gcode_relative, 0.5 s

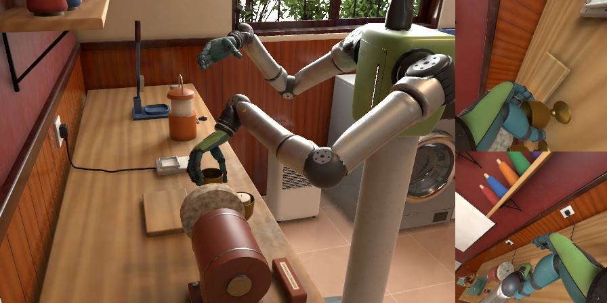R 544 -120 372, -6 97 -23, 100 5 -7, 96, tips 15 -12 123, 21 106 124, 4 106 125, -13 107 122, -28 104 102. L 599 162 95, -6 48 -87, -99 -14 -1, 58, tips 16 0 125, 21 -73 125, 4 -72 126, -13 -68 121, -28 -68 109. Camera 621 1137 642, -7 -90 -43, -100 8 0

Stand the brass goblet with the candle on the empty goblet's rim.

T2 G91 G1 X0.0 Y0.0 Z0.0 A0.0 B0.0 C0.0 S88.5
T2 M100 (thumb) 0.0 11.6 -1.2
T2 M100 (index) 0.2 -24.5 0.1
T2 M100 (middle) -0.1 -24.3 0.2
T2 M100 (ring) -0.1 -25.0 0.2
T2 M100 (little) -1.1 -24.0 -1.0
